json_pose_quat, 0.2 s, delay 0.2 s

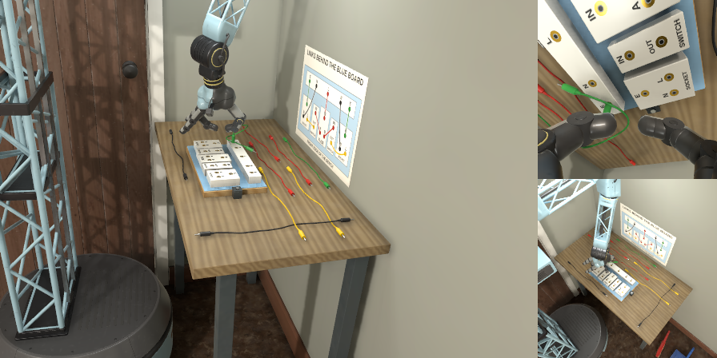R 476 31 96, 20 28 -94, -91 41 -6, 23, tips 0 -24 157, 30 121 160, 0 22 160, -30 121 161. Camera 265 -1342 616, 24 86 -44, 97 -23 8
{"arm": {"position": [0.476, 0.031, 0.096], "rotation": [0.162, -0.537, 0.825, 0.067], "gripper": 0.023, "thumb": [0.000, -0.024, 0.157], "index": [0.030, 0.121, 0.160], "middle": [0.000, 0.022, 0.160], "ring": [-0.030, 0.121, 0.161]}}

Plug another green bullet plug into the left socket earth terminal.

{"arm": {"position": [0.495, 0.028, 0.098], "rotation": [-0.001, -0.640, 0.766, 0.052], "gripper": 0.021, "thumb": [0.000, -0.023, 0.157], "index": [0.030, 0.124, 0.157], "middle": [0.000, 0.021, 0.160], "ring": [-0.030, 0.126, 0.156]}}
